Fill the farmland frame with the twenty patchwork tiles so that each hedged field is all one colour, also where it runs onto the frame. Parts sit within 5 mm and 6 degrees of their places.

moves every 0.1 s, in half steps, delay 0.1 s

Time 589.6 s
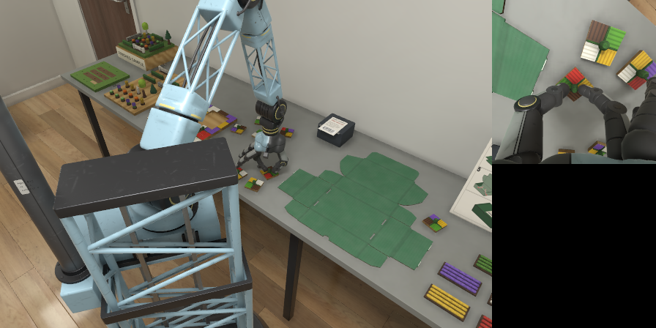C542 R519742516500600500403500526015t500480676i530624657m500518678r470624657e494565485

Rt500505500m500500499
R498500500t500501499m500498499
R498498500t500503499i500499501m500493498r500499501
R498490500t500505497i500495504m500488496r500495504
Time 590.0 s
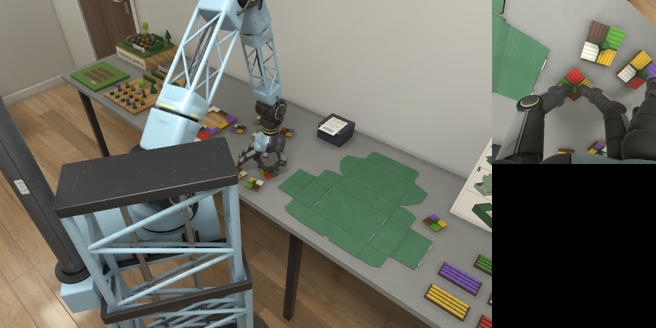C542 R518742516500600500403500526012t500483676i530624657m500517678r470624657e493565485

R498478502t500508497i500493506m500486495r500493506
R486460511500506500500i500492506m500488495r500492506
R469448522500512500500i500492506r500492506
R443458543500522500500i500492506r500492506
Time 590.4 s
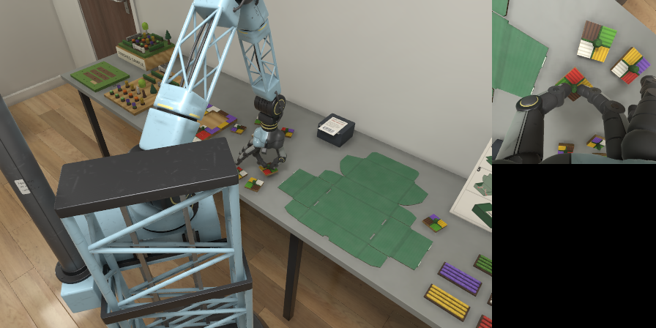C542 R517737517500600500404500528009t500483676i530617663m500515678r470617663e491561484

R421476559500530500500i500492505r500492505
R407492572500536500500i500492505r500492505
R403498572500538500500i500492505r500492505
R401500573500538500500i500492505r500492505e398516541
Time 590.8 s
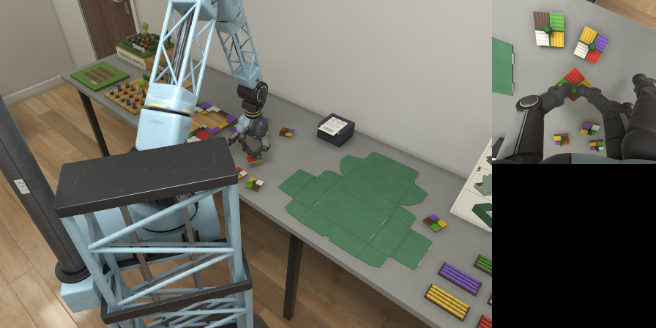C542 R500732530500600500413500549009t500483676i530607669m500515678r470607669e475558487

R400500575500538500500i500492504r500492504
R396500580500540500500i500491504r500491504
R395500580500540500500
R395500580500540500500
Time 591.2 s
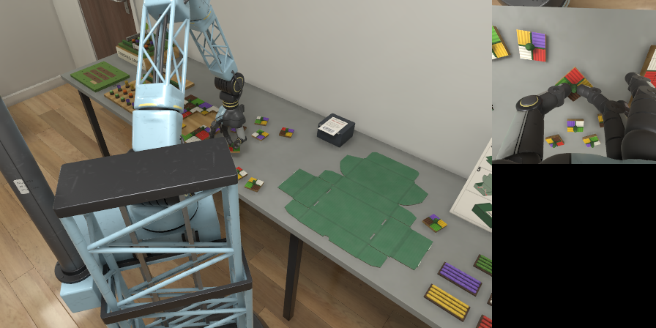C542 R479732545500600500430500571009t500483676i530597675m500515678r470597675e454562495

R393500582500540500500
R393500580502542500500e393538517
R393500580502542500500
R393500580502542500500
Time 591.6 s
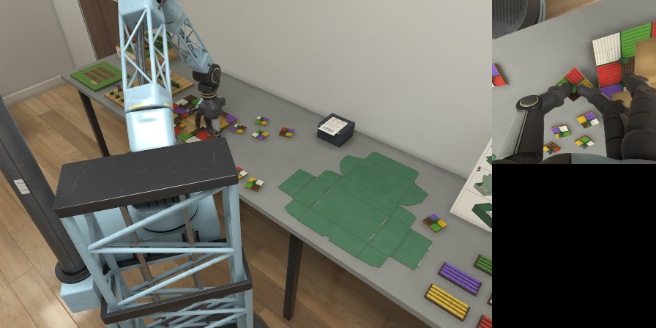C542 R457732562500600500454500589009t500483676i530595675m500515678r470595676e432569499

R395500580500540500500
R400502577500540500500
R405506572502536500500
R425512556502530500500
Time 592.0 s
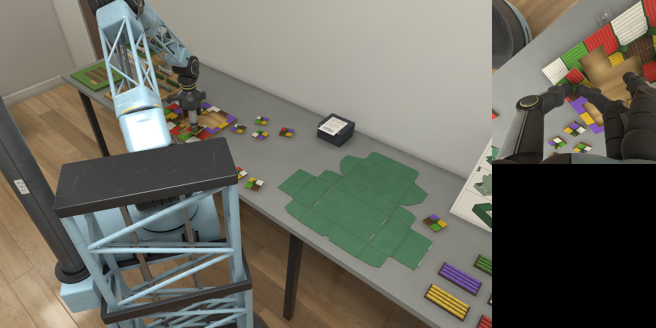C542 R435732578500600499482501598009t500483676i530595675m500515678r470595676e413579502

R450518539502520500500
R475518521502510502500e477528508
R489512508502504502500e491514504
hold
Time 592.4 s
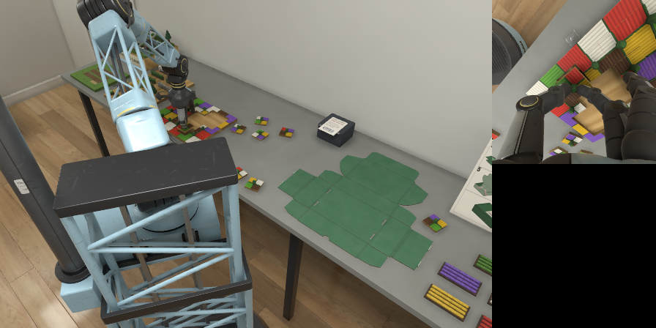C542 R425736585500600500495500600009t500483676i530595675m500515678r470595676e404588504

hold
hold
R502500500
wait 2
R500500500
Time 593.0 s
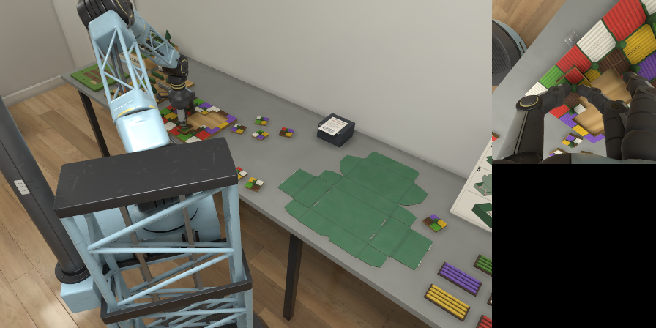C542 R425736585500600500495500600009t500483676i530595675m500515678r470595676e404588504

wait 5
R502504500
R502510500
R502516500
R500518500
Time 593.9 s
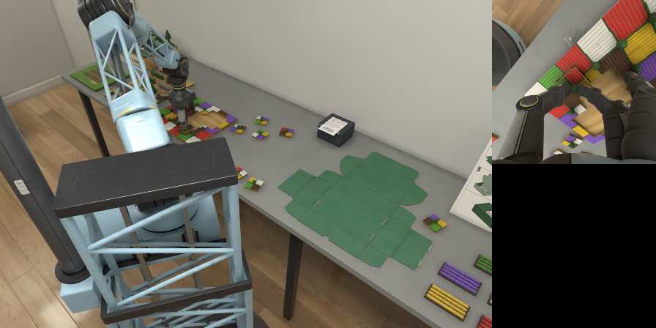C542 R426737585500600500495500600009t500483676i530595675m500515678r470595676e404589504

R500516500
R500514500
R497510496
R495506495
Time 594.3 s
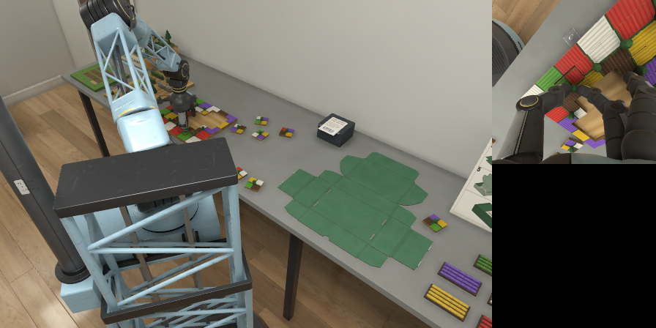C542 R426740586500600500495500600009t500483676i530595675m500515678r470595676e405591506

hold
hold
hold
R500500498t500504498m500494498
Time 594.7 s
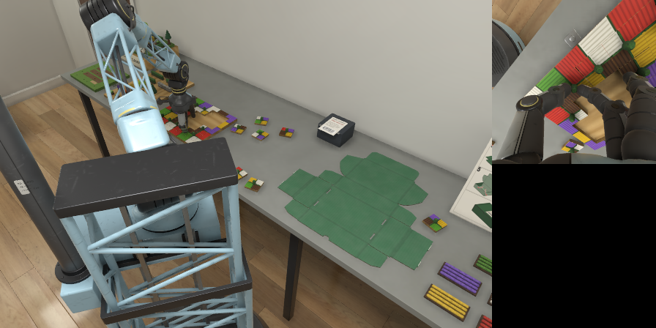C542 R425741585500600500495500600009t500483676i530595675m500515678r470595676e404591505

Rt500499500m500499500
Rm500501500
R500498500t500499500
R500496500t500499500m500501500
R500494500t500498500i500502499r500502499
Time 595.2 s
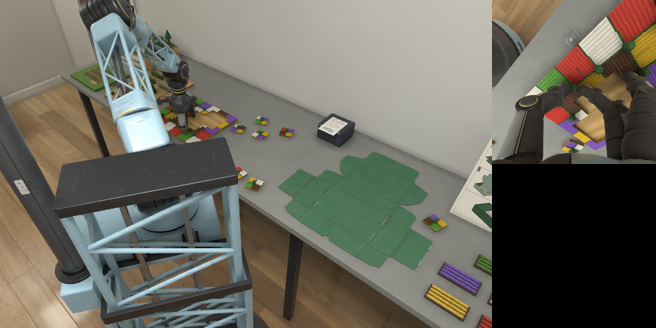C542 R425741585500600500495500600013t500482676i530595675m500517678r470595676e404590505

R500486500t500494500i500504498m500505500r500504498
R500482500t500492500i500516492m500508500r500516492
R500480500t500491500i500520489m500509500r500520489
R503484495t500493500i500516490r500516490
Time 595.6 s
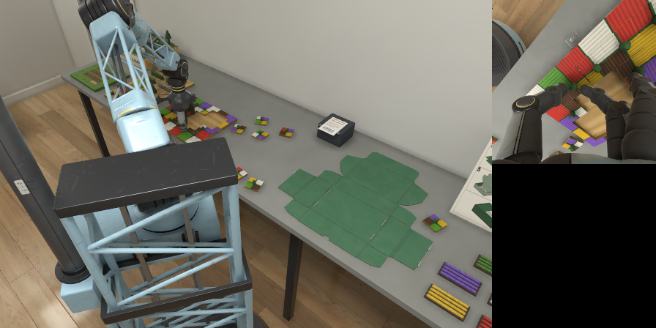C542 R425738585500600501495499600024t500476676i530605671m500523678r470605671e404589504

R514484485i500514490r500514490
R529484468500502500500i500510492r500510492
R553488442r500507494
R573496420498504500500i500502498e534452484
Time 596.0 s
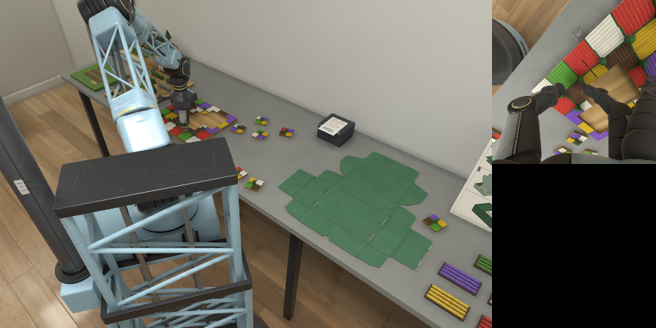C542 R429735580500600501496499600034t500471676i530623659m500527678r470623659e406585503

R584498404498504500500i500503497r500504496e542450482
R589498399500504500500i500504496r500505496
R591500396500504500500
R595498395498506498500i500504496
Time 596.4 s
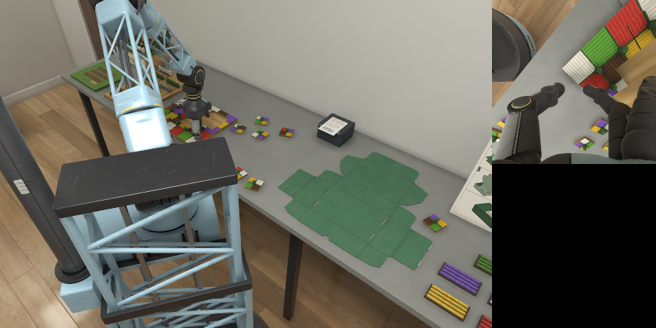C542 R447735561500600501498499600034t500470676i530622660m500527678r470623659e415574499

R593500396498506498500i500505496r500501499
R591500396498504500500e574464485
R593500394498504500500i500503497e581466485
R591498396498506500500e586468482
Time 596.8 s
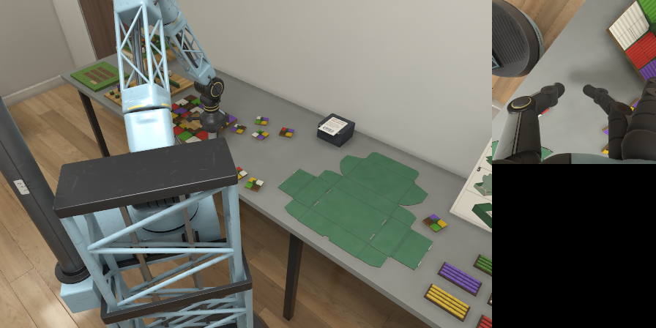C542 R466735539500600501502499600034t500470676i530625657m500527678r470625657e431565495

R586498401
R581500410498504500500
R561502430
R540504452
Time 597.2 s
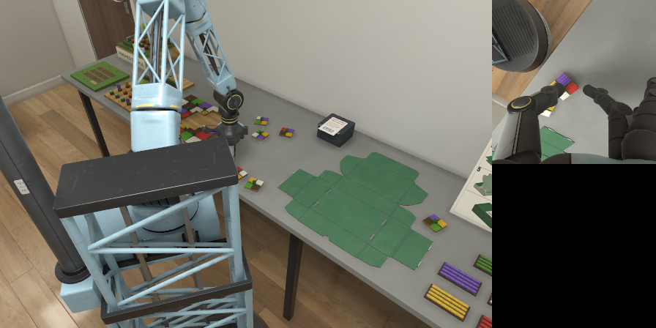C542 R484734519500600501505499600034t500470676i530625656m500527678r470625657e451558491

R520502478498502498500
R507502493
R500502500
hold
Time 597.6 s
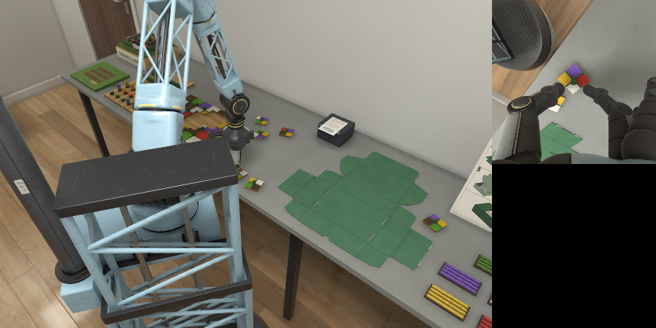C542 R487735515500600500506500600034t500470676i530625656m500527678r470625657e457557490

hold
hold
hold
R500510500t500504500m500496500
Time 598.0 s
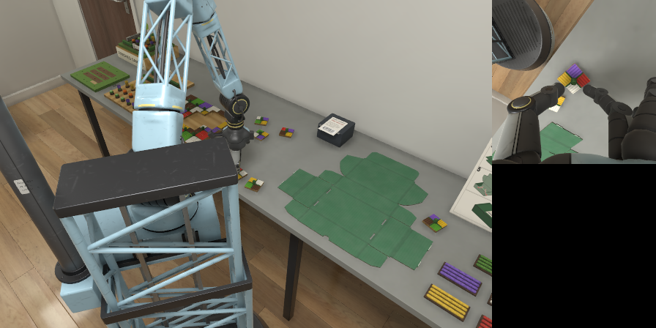C542 R487735515500600500506500600034t500470676i530625656m500527678r470625657e457558490

R500520498502502500500t500505500m500494500
R498528498t500505500
R500530498t500505500m500494500
R498526500t500505500m500494500
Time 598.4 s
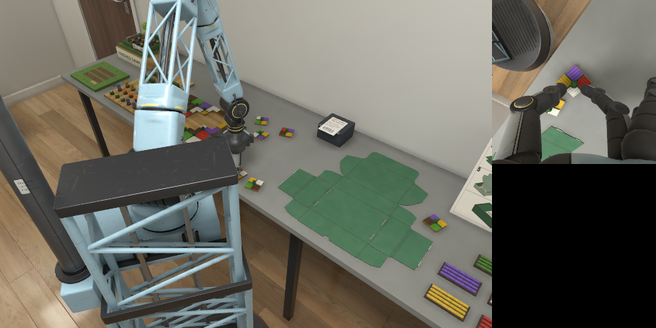C542 R487739515500600500507500600024t500475676i530625656m500522678r470625657e460560492

R500518500t500505500m500494500
R500508500t500505500m500494500
Rt500505500m500494499
Rt500505500m500494500
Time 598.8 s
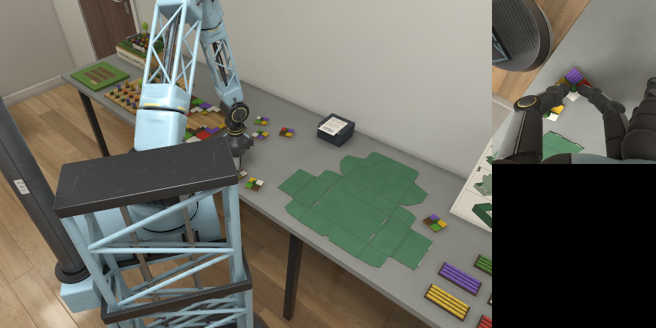C542 R487743515500600500507500600012t500480676i530625656m500516679r470625657e463562494

Rt500501500i500499501m500497499
R500500500t500504498i500496503m500493497r500497502
R500498500t500507497i500493506m500489495r500493506
R500488500i500493506m500488495r500493506
R498478502t500508497i500492506m500487495r500492506
R490462514500494500500i500492506r500492506
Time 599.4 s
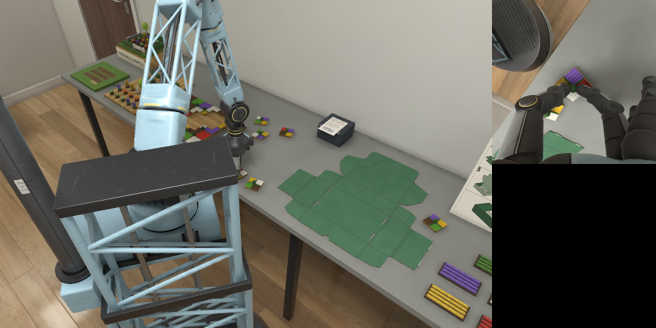C542 R487742515500600500507500600009t500481676i530619661m500514678r470619661e462562493

R481450532500484500500i500492506m500488495r500492506
R468456561500470500500i500492505r500492505e428488493
R456476583498458500500i500492505r500492505
R446492605498450500500i500492505r500492505
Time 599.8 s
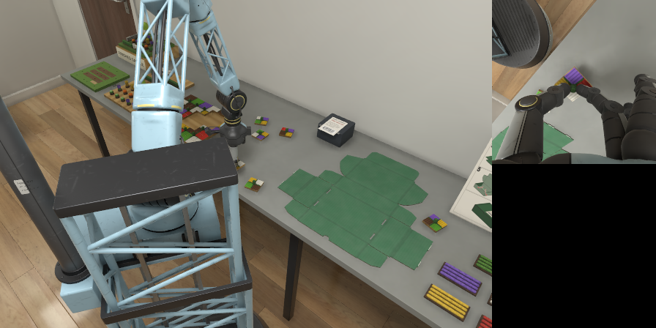C542 R483733521500600501496499600009t500481676i530610668m500514678r470610668e452557490

R441498614500446500500i500492505r500492505
R440500617502444500500i500492504r500493504
R440502617502444500500e461536529
R438502617500444500500
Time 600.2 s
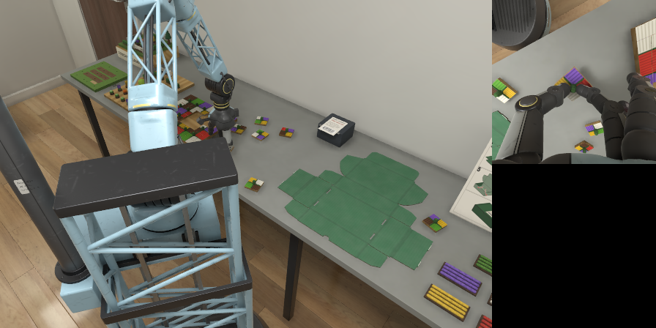C542 R472732544500600500459500591009t500481676i530600674m500514678r470600674e441563495

R438500617500444500500i500497501
R440500617502444500500
R440500617502444502500
R438500617502444502500e490552534
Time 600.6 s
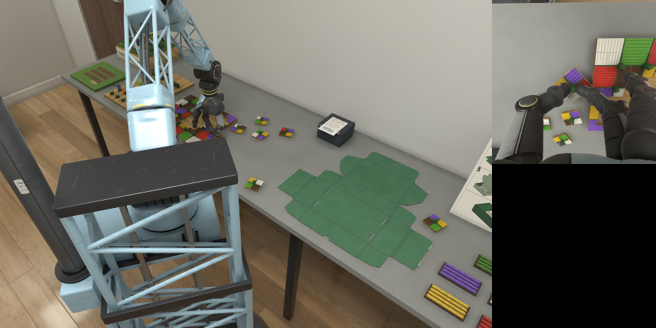C542 R459732568501600499426501567009t500481676i530595676m500514678r470599675e435572502

R440500617502446502500e488558537
R438500617502446502500
R439500615502446502500
R445504610502448502500
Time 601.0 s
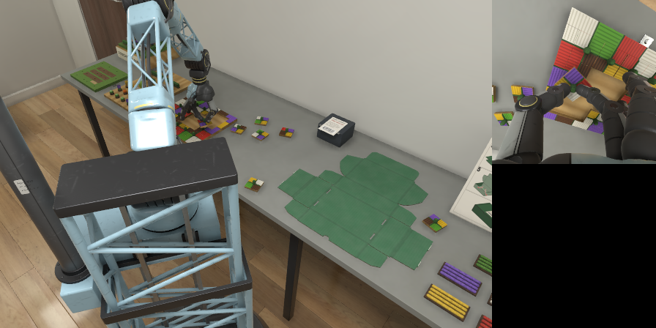C542 R446732592500600499406500533009t500481676i530595676m500514678r470598675e433584510

R450508596502452500500
R462516572502464500500
R476520547502478502500
R490516522502490502500
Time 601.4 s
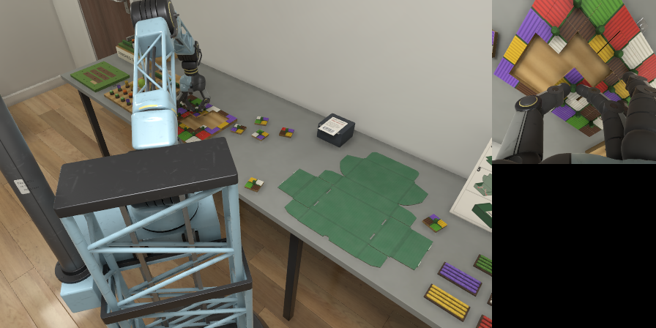C542 R435734612501600499400501500009t500481676i530595676m500514678r470598675e433599517

R497508509
R498504500
hold
hold
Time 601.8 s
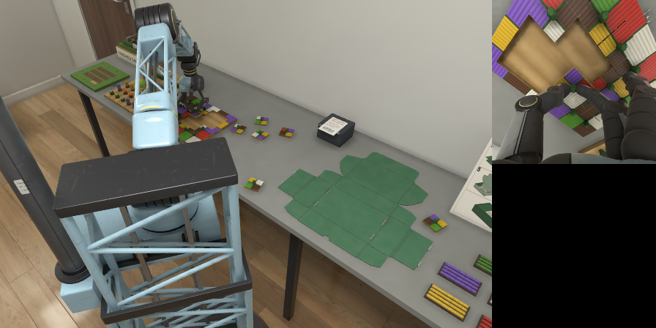C542 R434736615500600500400500495009t500481676i530595676m500514678r470598675e433603519

hold
hold
hold
R500504500
R498508500
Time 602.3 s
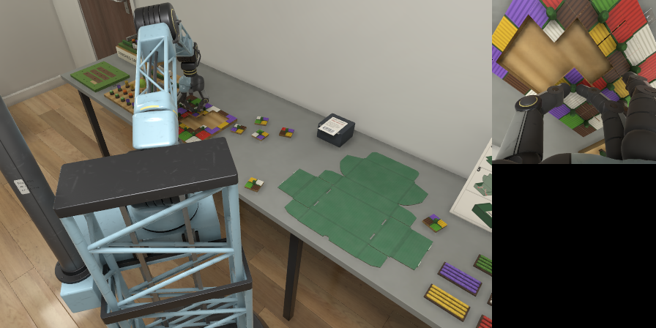C542 R434736615500600500400500495009t500481676i530595676m500514678r470598675e433603519

R498514500
R498516500
R500516500
R500514502
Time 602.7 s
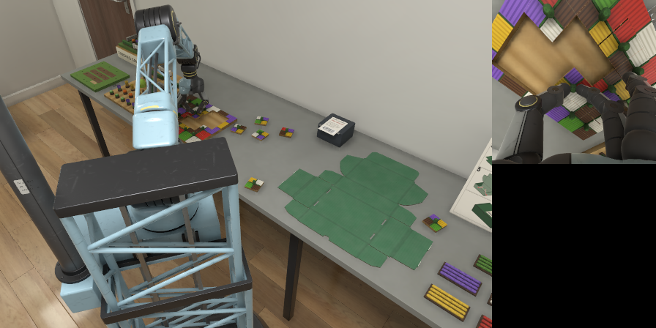C542 R433739615500600500400500495009t500481676i530595676m500514678r470598675e433605520

R501510506
R499506508
hold
hold
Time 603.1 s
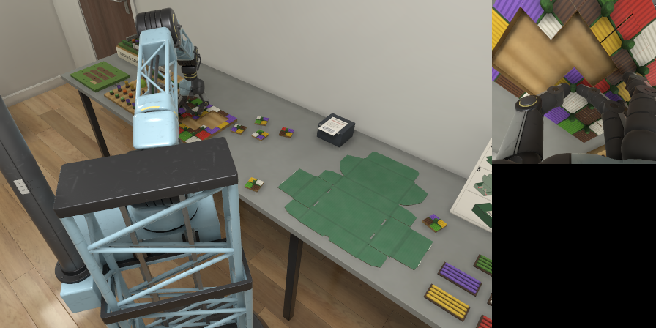C542 R433741616500600500400500495009t500482676i530595676m500514678r470598675e433607520

hold
R501500504t500504499m500494498
R501498504t500499500m500499500
Rm500501500
Rt500499500
R500496500t500499500m500501500
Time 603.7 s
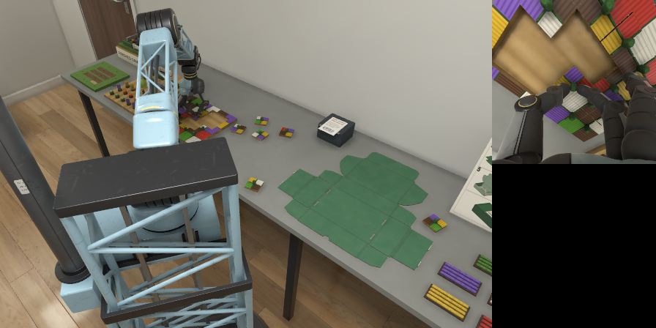C542 R433741617500600500400500495012t500480676i530595676m500515679r470598675e434607521

R500492498t500499500
R500486498t500495500i500502499m500505500r500502499
R500482500t500492500i500515492m500509500r500514492
R500482500t500490500i500517491m500511500r500516490e493490495
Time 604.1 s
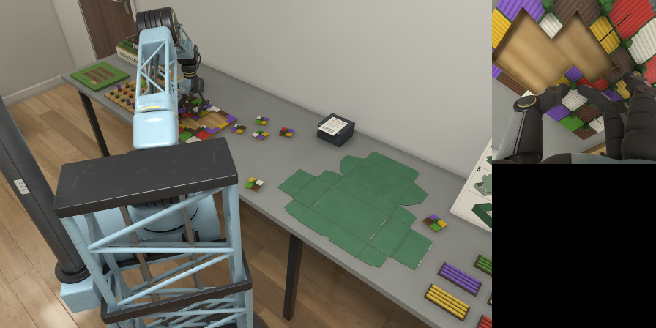C542 R433739617500600500400500495017t500478676i530596676m500518679r470600675e434606520

R504486497t500493500i500516490r500514491
R515486493500504500500t500497500i500515489r500511492
R537484489500512500500i500513490r500510492
R566486480500522500500
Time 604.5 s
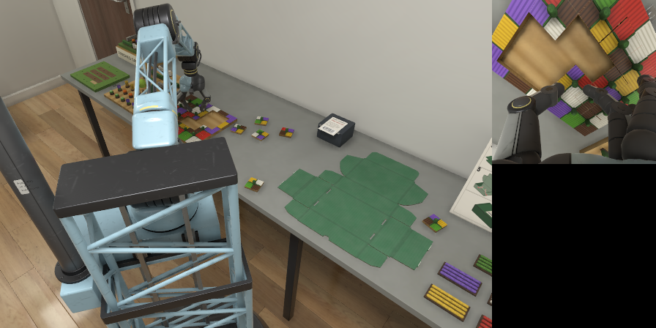C542 R435736616500600500400500497034t500470676i530617663m500527679r470618663e433604519

R590494472500530500500i500505496r500505495
R611500464500536500500
R621500462500538500500r500503497
R625498459500540500500r500503497e548478493
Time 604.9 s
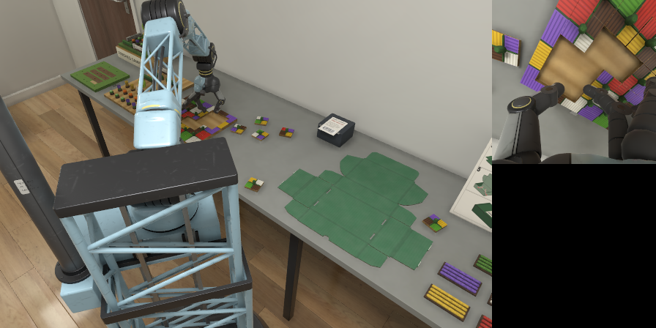C542 R455734610500600500402500520034t500470676i530624657m500527679r470620661e441598517

R625498459500540500500r500503497
R625500459500540500500r500503497
R625500459498540500500r500503497
R627500459498542500500r500503497
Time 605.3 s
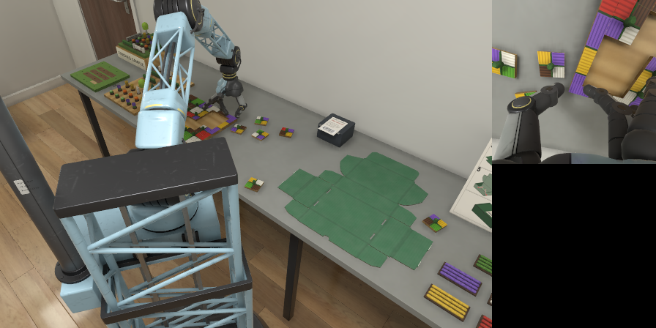C542 R481734601500600501412499547034t500470676i530624657m500527679r470619662e451593516

R625498461500542498500r500503497
R625500459500540498500r500507494e548500495
R625500459500540500500e550504495
R625500459500540500500r500508493
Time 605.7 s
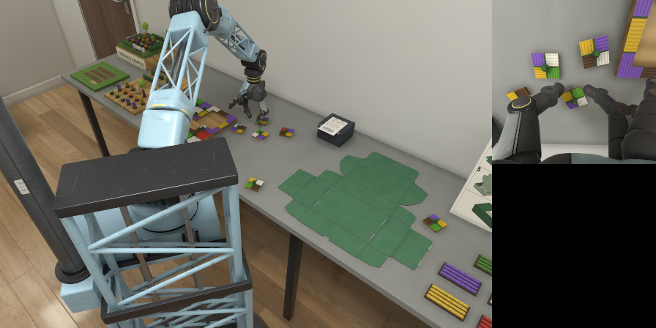C542 R507734593500600500429500571034t500470676i530624657m500527679r470620661e463592514

R625500459500540498500r500503497
R615500463500538498500
R603502465500534500500
R577502476500524500500
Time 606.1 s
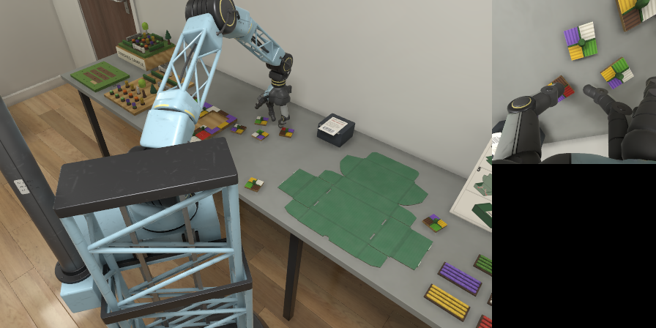C542 R532734585500600500452500588034t500470676i530624657m500527679r470625657e475594513

R550502485500516500500
R521502494500508498500
R508502497
hold
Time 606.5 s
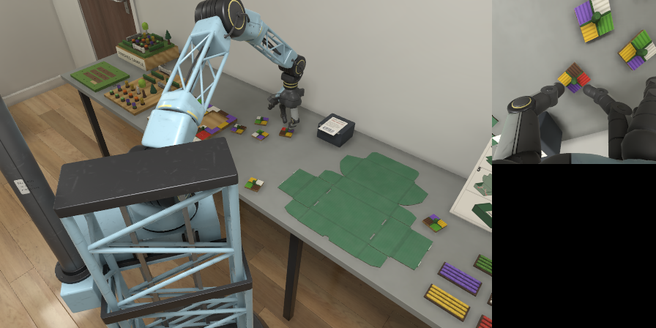C542 R541735583500600500462500592034t500470676i530624657m500527679r470625657e481596512

hold
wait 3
R498510500500498500500t500504500m500495500
R496520501500496500500t500506500m500493500
R496528501500496500500
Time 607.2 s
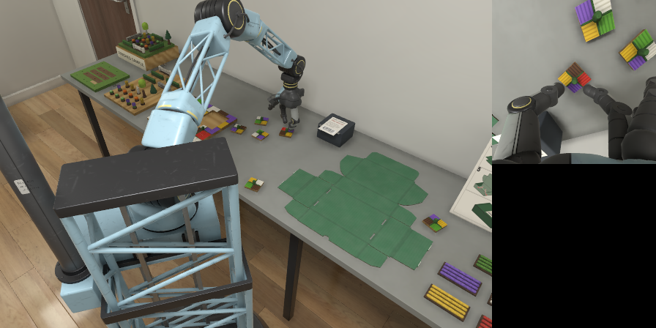C542 R541735582500600500461500592034t500470676i530624657m500527679r470625657e481597512

R496530501500496500500t500506500m500493500
R498524500t500506500m500493500
R498516500t500506500m500493499
R500508500t500506500m500493499
